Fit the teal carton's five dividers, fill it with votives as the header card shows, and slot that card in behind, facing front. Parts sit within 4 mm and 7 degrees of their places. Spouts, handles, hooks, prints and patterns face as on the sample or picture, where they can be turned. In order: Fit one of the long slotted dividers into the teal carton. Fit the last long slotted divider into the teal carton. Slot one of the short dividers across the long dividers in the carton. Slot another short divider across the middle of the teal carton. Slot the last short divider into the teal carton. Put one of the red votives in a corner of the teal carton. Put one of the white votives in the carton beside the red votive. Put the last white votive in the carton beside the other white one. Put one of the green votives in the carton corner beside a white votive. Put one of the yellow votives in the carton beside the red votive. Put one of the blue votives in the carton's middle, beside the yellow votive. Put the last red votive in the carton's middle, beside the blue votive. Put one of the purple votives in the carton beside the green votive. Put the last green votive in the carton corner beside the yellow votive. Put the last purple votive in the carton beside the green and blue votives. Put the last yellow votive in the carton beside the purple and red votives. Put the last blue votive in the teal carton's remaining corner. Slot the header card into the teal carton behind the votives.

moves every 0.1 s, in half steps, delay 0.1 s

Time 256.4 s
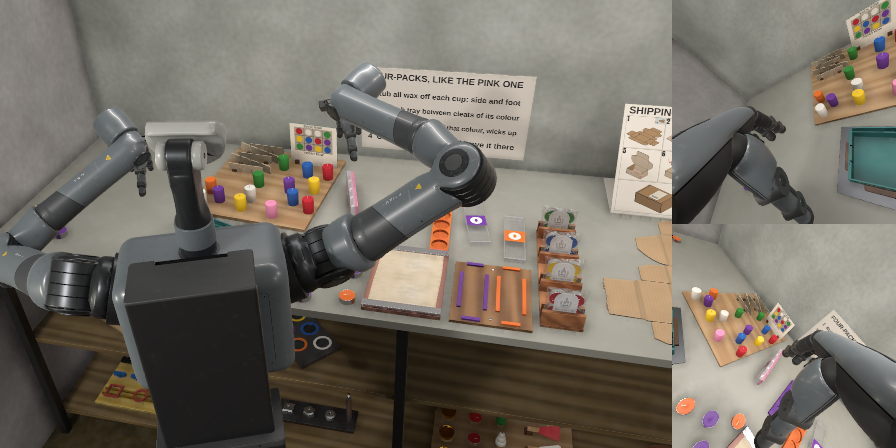C536 R504686592500600500485500599096t517487622i529606624m506607625r482607621e550646488 L375707594500600501516501401096t517513622i529394623m506393625r482393621e325704511

hold
B500500499
B500500495
B500500490
B500500485
B500500480
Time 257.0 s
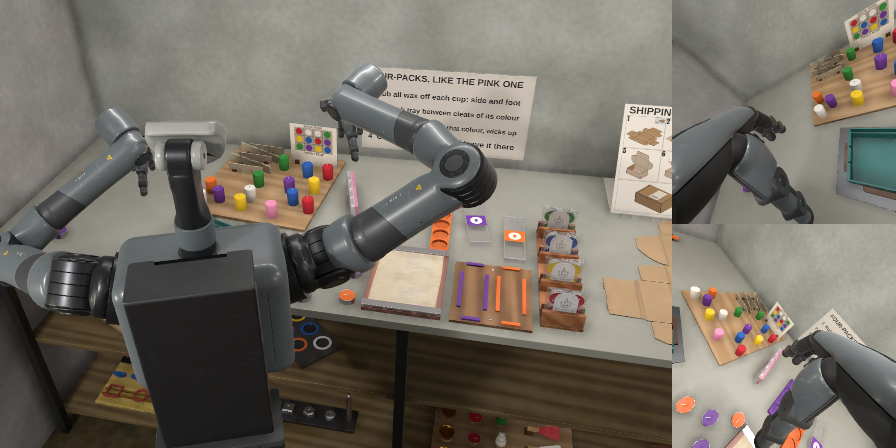C536 R506686591500600500486500599096t517487622i529606624m506607625r482607621e551646485 L377707595500600501514501401096t517513622i529394623m506393625r482393621e326704514

R502500499 B500500475
B500500471
L503500501 B500500467
B500500463
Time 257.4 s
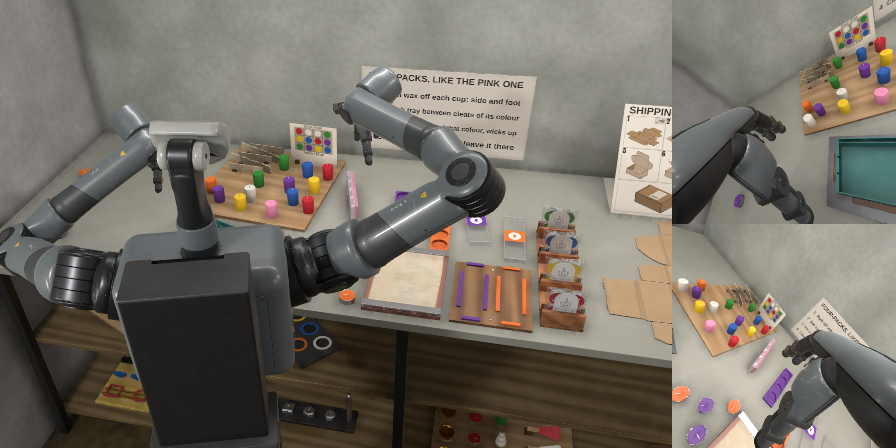C536 R516686585500600500494500600096t517487622i529606624m506607625r482607621e553646476 L388707599500600501507501400096t517513622i529394623m506393625r482393621e332704523

R502500499 B500500458
B500500455
B500500451
B500500447
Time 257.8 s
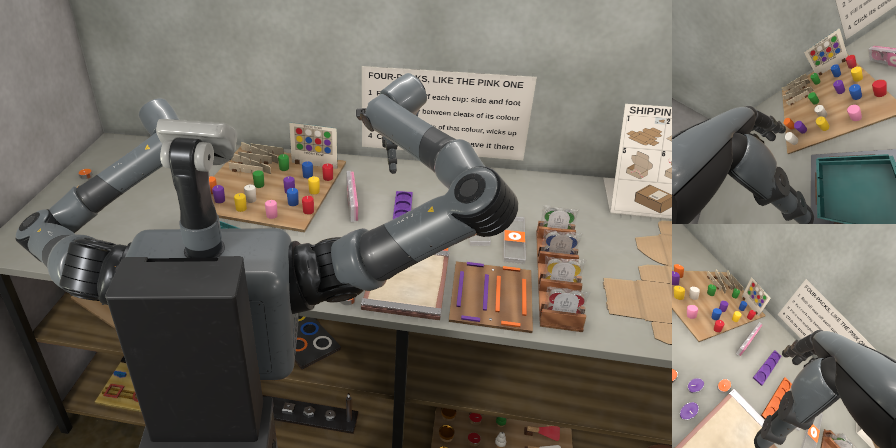C536 R530686576500600500505500600096t517487622i529606624m506607625r482607621e554646464 L405707604500600501496501400096t517513622i529394623m506393625r482393621e339704533

B500500443
L502498499 B500500439
B500500436
R501500497 B500500433
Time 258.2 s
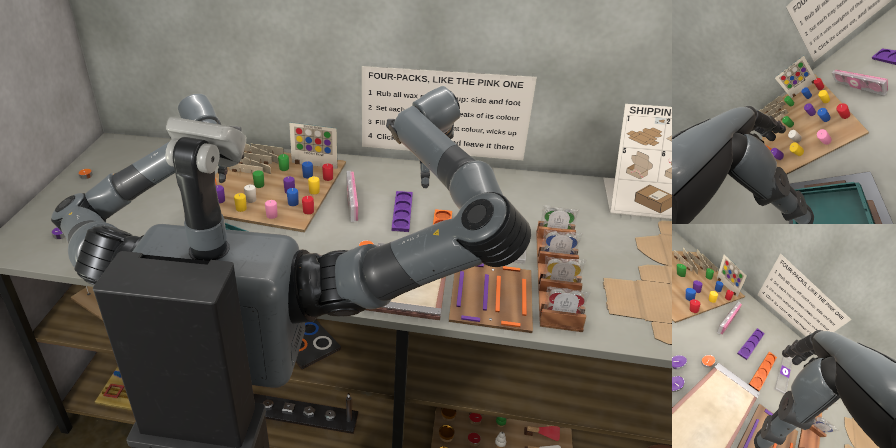C536 R549686559500600500522500598096t517487622i529606624m506607625r482607621e554646445 L430707608500600501479501402096t517513622i529394623m506393625r482393621e353704549

B500500430
B500500426
B500500424
B500500422
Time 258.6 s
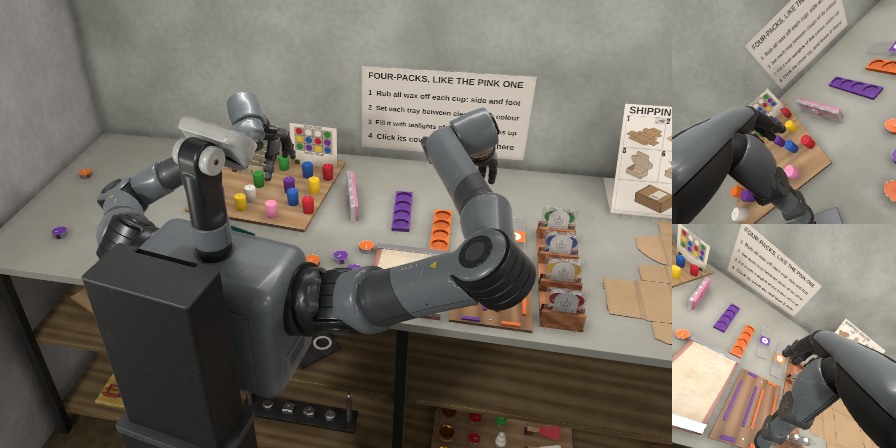C536 R568686533500600500542500591096t517487622i529606624m506607625r482607621e549645421 L462707606500600501459501409096t517513622i529394623m506393625r482393621e375704565

B500500420
B500500417
B500500415
R501498497 L501500497 B500500414
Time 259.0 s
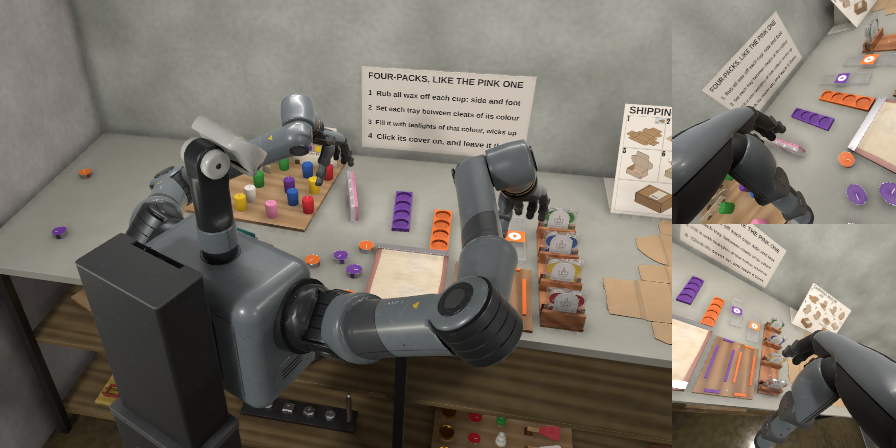C536 R583686500500600500562500578096t517487622i529606623m506607625r482607621e537645396 L497707596500600501439501421096t517513622i529394623m506393625r482393621e402704577

B500500414
L500500500 B500500413
B500500412
B500500411
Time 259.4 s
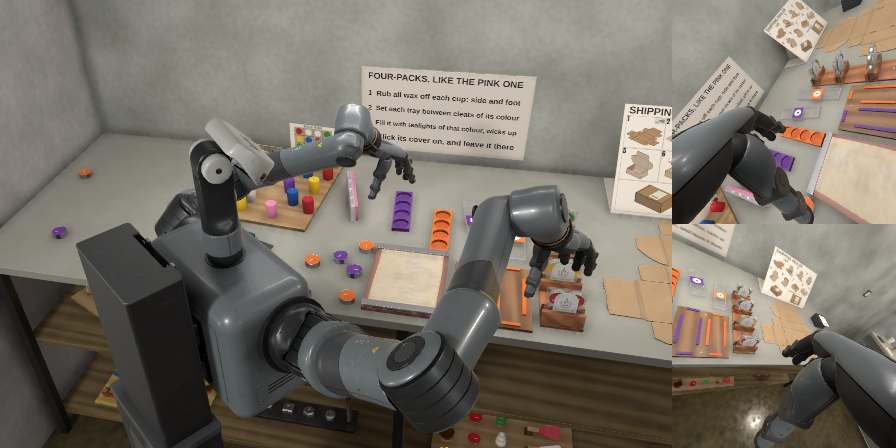C536 R590686457500600500582500557096t517487622i529606623m506607625r482607621e513645367 L535707573500600501419501442096t517513622i529394623m506393625r482393621e443704582

B500500411
B500500411
B500500412
R498500501 B500500412
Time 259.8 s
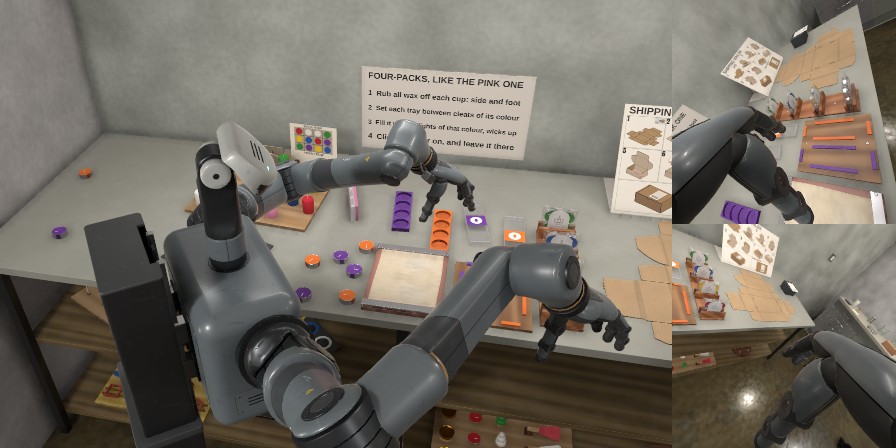C536 R584686417500600500594500534096t517487622i529606623m506607625r482607621e487645351 L562707544501600500406501465096t517513622i529394623m506393625r482393621e476704577

B500500414
B500500415
B500500416
B500500418
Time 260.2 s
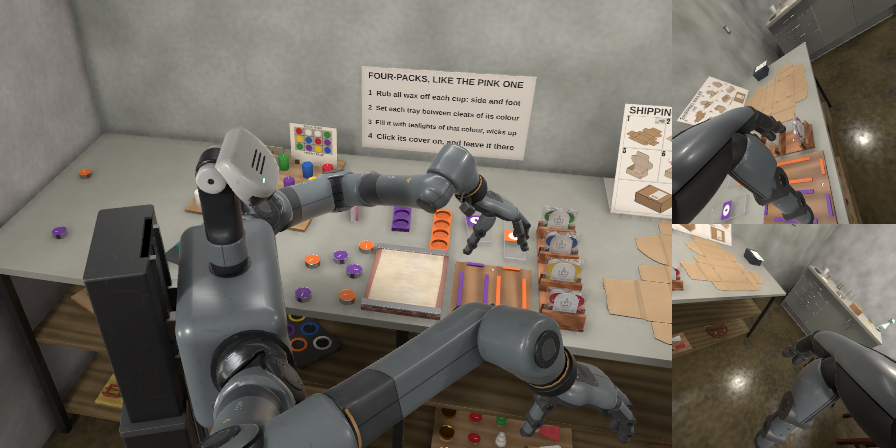C536 R572686386500600500599500512096t517487622i529606623m506607625r482607621e466645344 L579707514501600500401501487096t517513622i529394623m506393625r482393621e498704567

B500500420
B500500423
B500500424
B500500427
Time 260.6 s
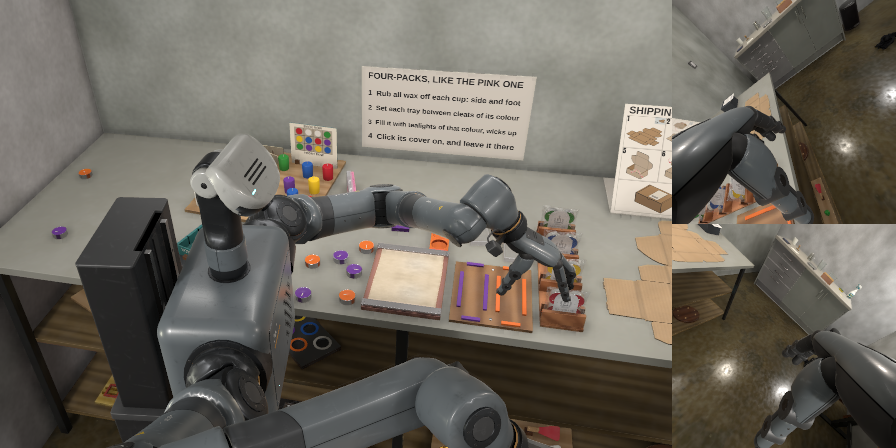C536 R551686356500600500599500488096t517487622i529606623m506607625r482607621e438645340 L589707479501600500401501511096t517513622i529394623m506393625r482393621e523704550

B500500430
B500500434
R501500502 B500500437
L499500503 B500500441
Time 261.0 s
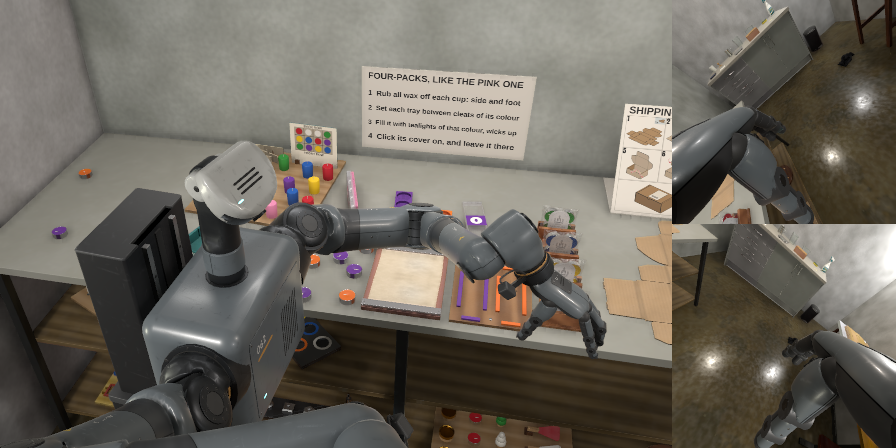C536 R525686332500600500594500465096t517487622i529606624m506607625r482607621e408645344 L590707443501600500406501534096t517513622i529394623m506393625r482393621e544704525

B500500444
B500500448
R501498502 B500500452
B500500456
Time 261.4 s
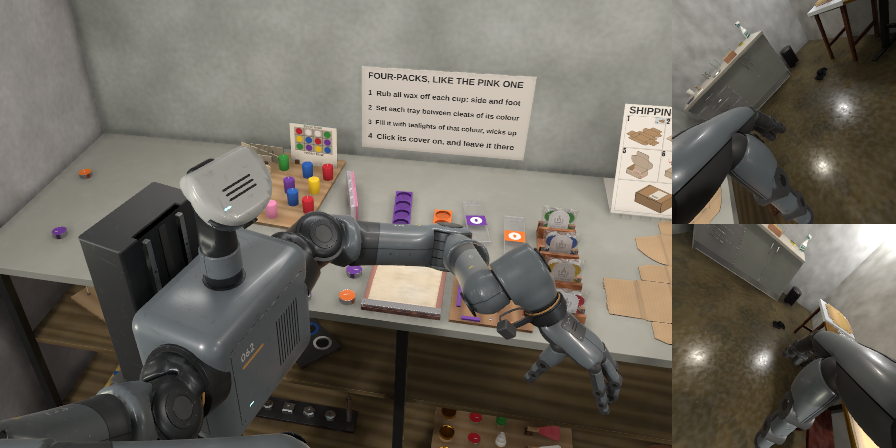C536 R503686320500600500586500450096t517487622i529606624m506607625r482607621e391645350 L585707418501600500413501550096t517513622i529394623m506393625r482393621e554704507

B500500460
L501500502 B500500464
B500500469
B500500474
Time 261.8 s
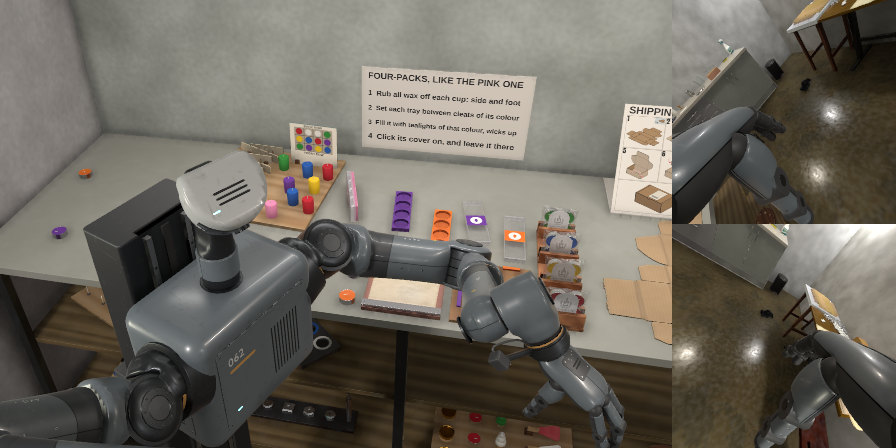C536 R487686313500600500580500440096t517487622i529606624m506607625r482607621e380646356 L580707401501600500420501559096t517513622i529394623m506393625r482393621e559704494

B500500478
R503500501 L501500502 B500500483
L502500504 B500500487
B500500492
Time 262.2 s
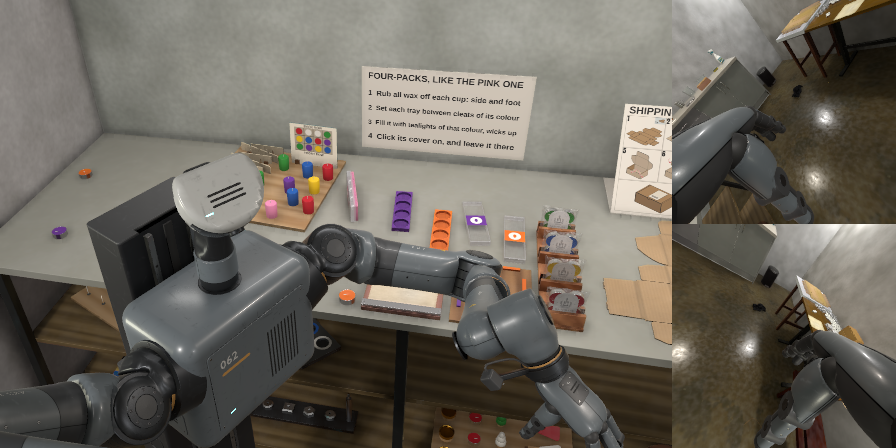C536 R478686310500600500576500435096t517487622i529606624m506607625r482607621e374646359 L576707393501600500423501564096t517513622i529394623m506393625r482393621e561704488

hold
B497500501
B490500506
L498498501 B482500511
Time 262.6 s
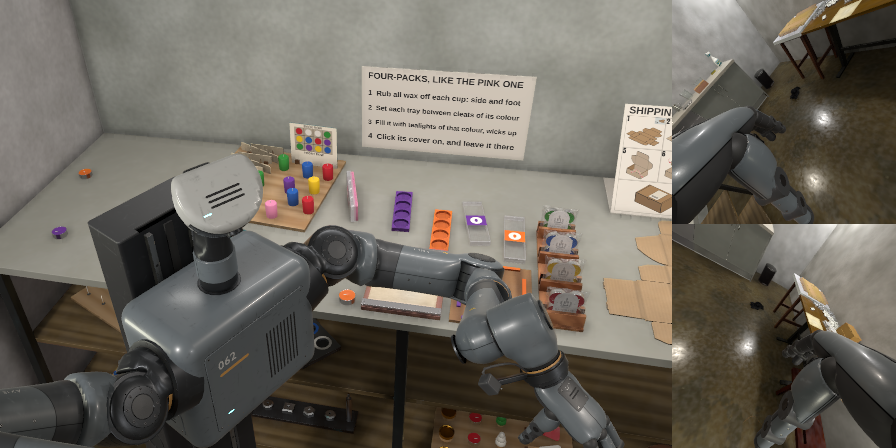C536 R476686310500600500575500434096t517487622i529606623m506607625r482607621e373646360 L576707392501600500424501565096t517513622i529394623m506393625r482393621e561704487

B474500515
B466499518
B459499522
R499498503 L497498504 B454499525
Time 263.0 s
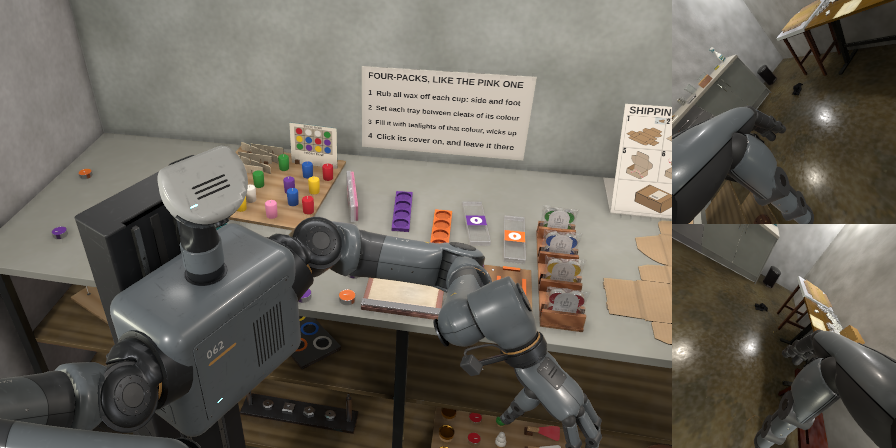C536 R474686320500600500578500438096t517487622i529606623m506607625r482607621e367646366 L569707407501600500421501561096t517513622i529394623m506393625r482393621e547704504

B448499526
B443498530
B438498532
R497498504 B434498534
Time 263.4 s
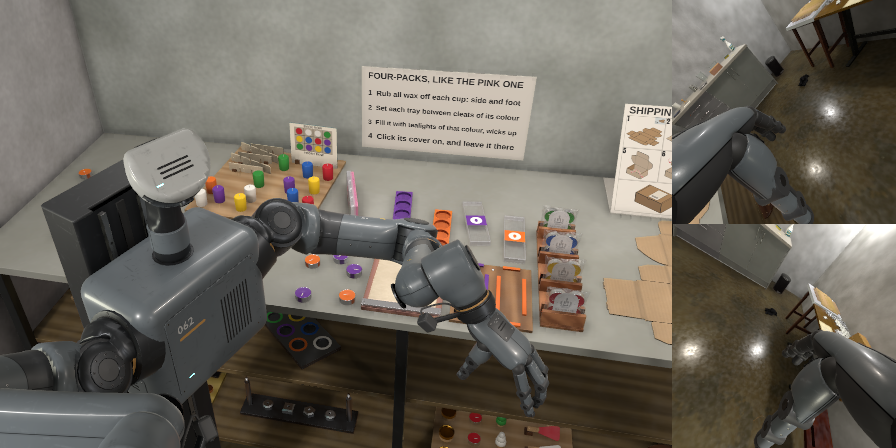C536 R467686338500600500584500445096t517487622i529606623m506607625r482607621e357646375 L554707433501600500416501554096t517513622i529394623m506393625r482393621e523704529

B431498534
L498498501 B430497536
B429497537
B429497536
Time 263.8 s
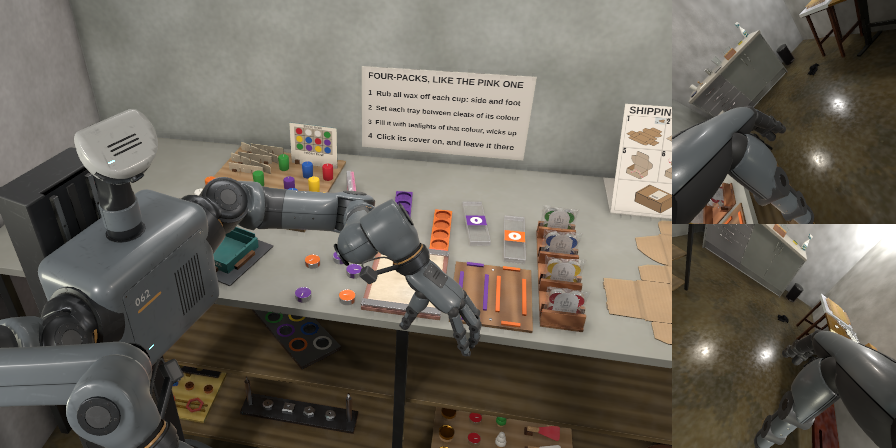C536 R457686358500600500588500453096t517487622i529606623m506607625r482607621e346646382 L535707460501600500411501546096t517513622i529394623m506393625r482393621e499704549

B429498534
B430498534
B433498534
B436498534
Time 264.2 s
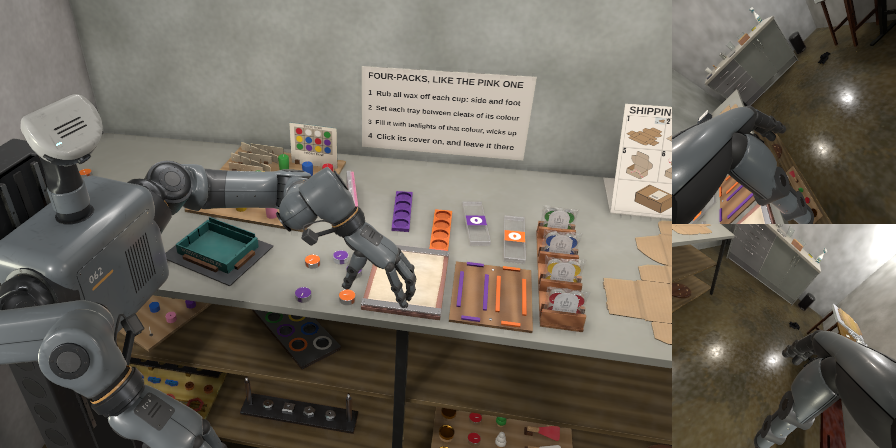C536 R443686379500600500593500463096t517487622i529606623m506607625r482607621e330646391 L510707489501600500407501536096t517513622i529394623m506393625r482393621e464704574

B440498531
B445498528
B450498525
B456499521
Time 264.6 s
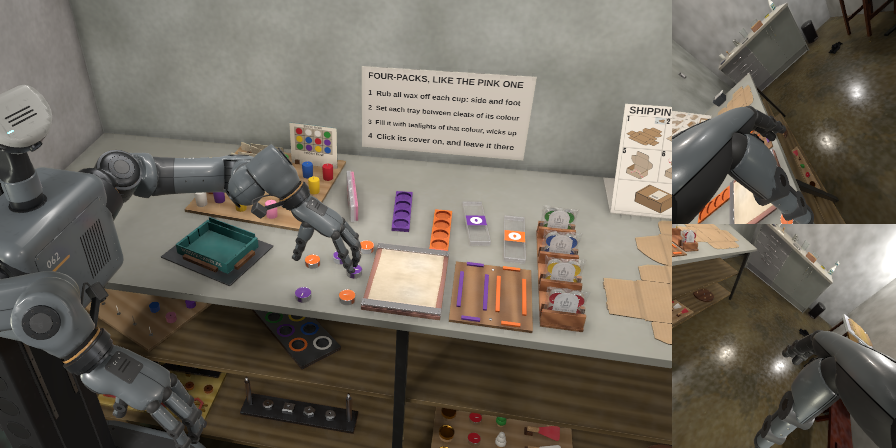C536 R430686396500600500596500472096t517487622i529606623m506607625r482607621e316646397 L485706513501600500404501527096t517513622i529394623m506393625r482393621e432704592

B463499518
R503502496 L503502496 B470499515
B477499512
B485499506
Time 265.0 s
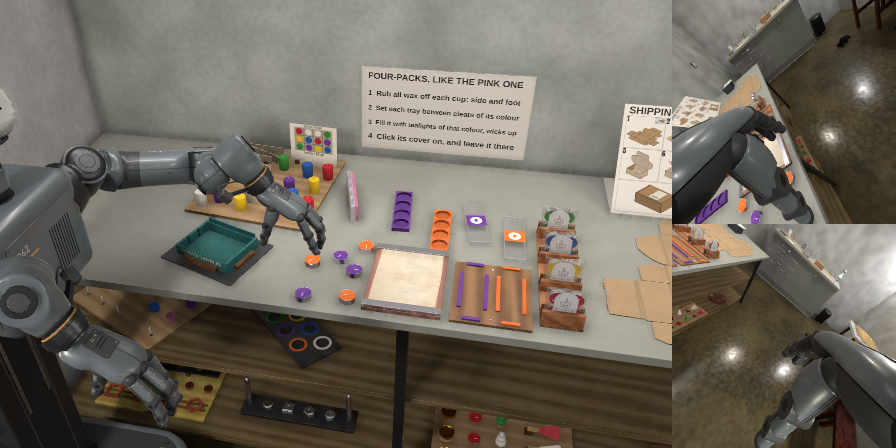C536 R419686407500600500598500479096t517487622i529606623m506607625r482607621e305646401 L467706526501600500402501521096t517513622i529394623m506393625r482393621e408704603

B493499503
hold
hold
hold
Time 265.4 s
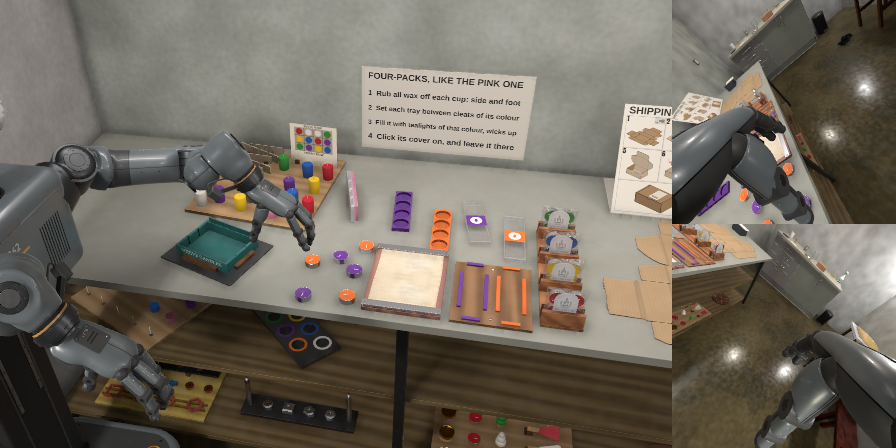C536 R417686408500600500598500479096t517487622i529606623m506607625r482607621e304646402 L465706528501600500402501520096t517513622i529394623m506393625r482393621e406704604

hold
R496498502
hold
hold
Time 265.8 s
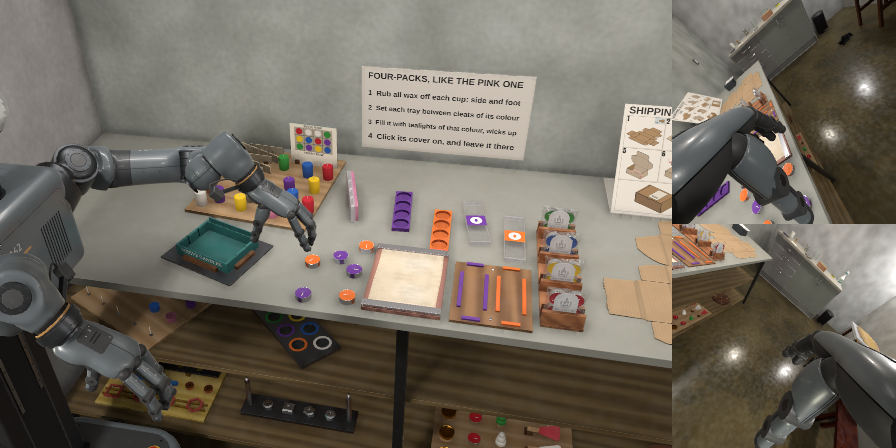C536 R418686408500600500598500479096t517487622i529606623m506607625r482607621e304646402 L465707528501600500402501520096t517513622i529394623m506393625r482393621e406704604

B500500500
hold
Lr501513502
Lr504545493
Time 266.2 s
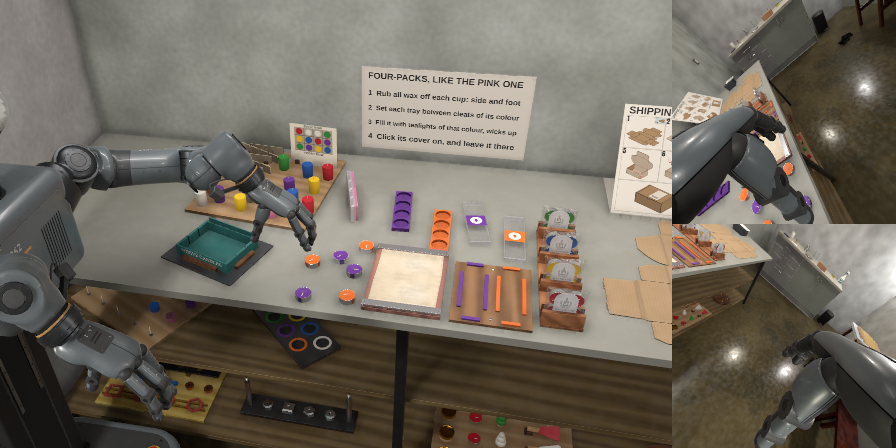C536 R418686408500600500598500479096t517487622i529606623m506607625r482607621e304646402 L465707528501600500402501520096t517513622i529394623m506393625r482393621e406704604

Lr505561469
Lr503549451
Lr501523455
Lr500505475
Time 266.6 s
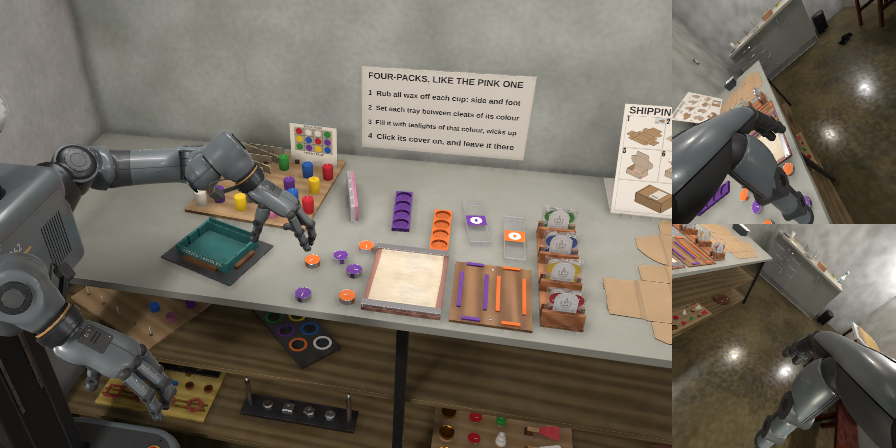C536 R418686408500600500598500479096t517487622i529606623m506607625r482607621e304646402 L465707528501600500402501520096t517513622i529394623m506393625r487455593e406704604

hold
Lt500499500i500501500m500501500r500500497
L498502513500498500500t500494502i499506501m500507500
L494506531500494500500t500488502i499511501m500512500r500500499
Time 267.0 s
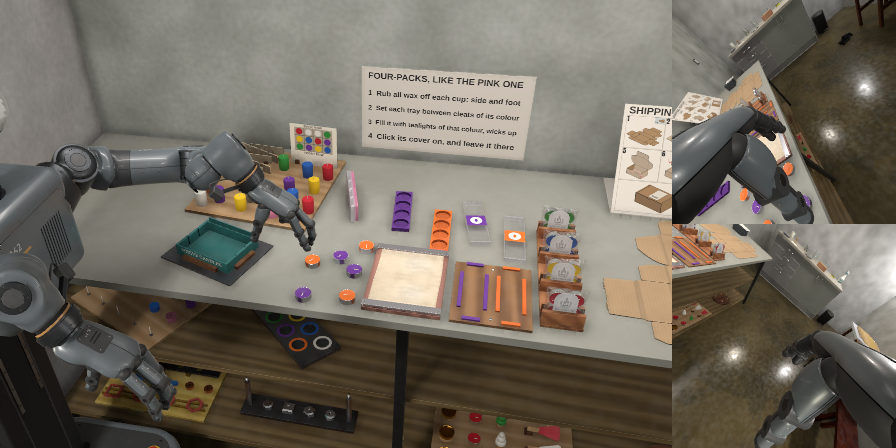C536 R418686408500600500598500479096t517487622i529606623m506607625r482607621e304646402 L465707528501600500402501520096t517513622i529394624m506393625r487460568e406704604

L489514556500490500500t500486502i499514501m500512500
L485520578500486500500t500489500i499512500m500512500
L482522595500482500500t500491499i499511500m500512500
L481524601500480500500t500492499i499511500m500512500
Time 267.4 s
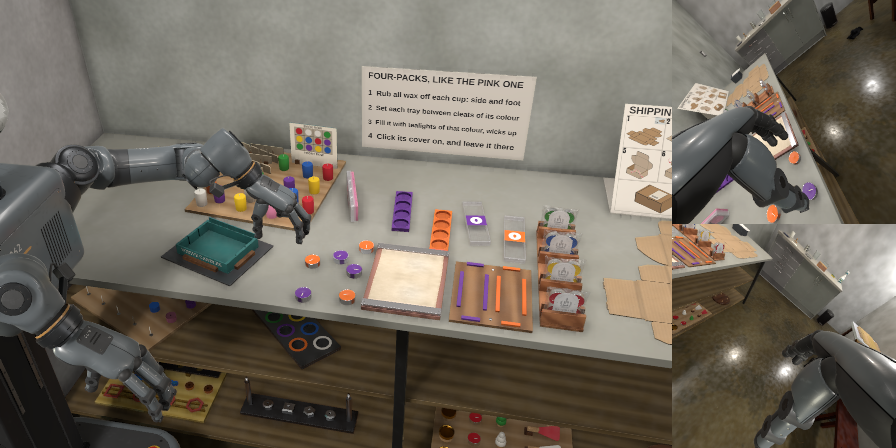C536 R418686408500600500598500479096t517487622i529606623m506607625r482607621e304646402 L463710539501600500401501513074t517498624i528410625m506407625r487460567e399706612

L480526603501480502500t500488500i499512500m500512500
L480526603501482502500t500488500i499512500m500512500
L480524603500482500500t500489500i499512500m500512500
L480524603500480500500t500491500i499512500m500512500
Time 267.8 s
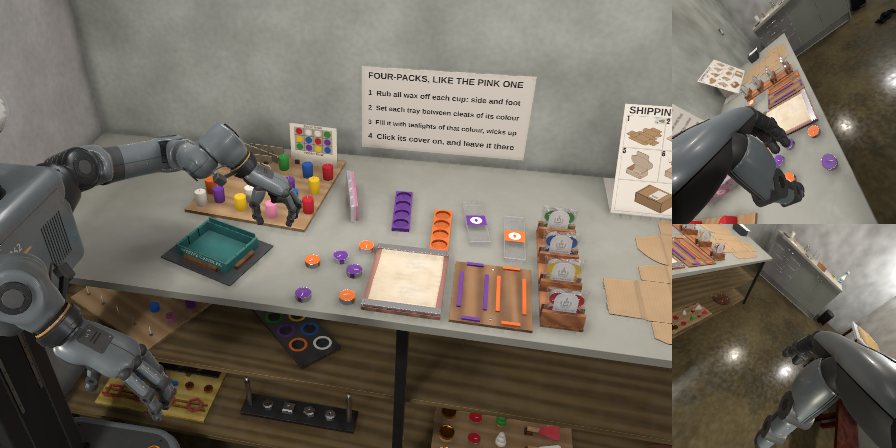C536 R418686408500600500598500479096t517487622i529606623m506607625r482607621e304646402 L458716564501600500400501497043t517484624i526426625m506424625r487460567e378708628

L480526603501480502500t500491500i499511500m500512500
L480526603501480502500t500490500i499506500m500505500
L479526602501480502500t500490500i500504500m500505500
L479528602501480502500t500496499i500504499m500504499r500500499
